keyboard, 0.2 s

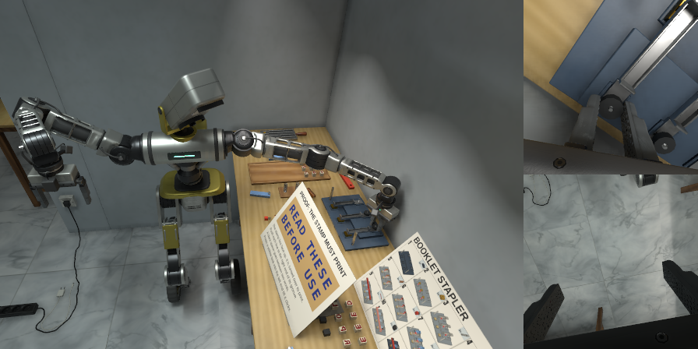R -563 685 700, 0 100 0, 99 0 16, 110. L 498 955 884, 1 100 0, -58 1 82, 25. Base. Camera 1009, 2 63 78, 100 -4 0

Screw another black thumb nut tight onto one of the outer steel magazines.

L> e22 x6
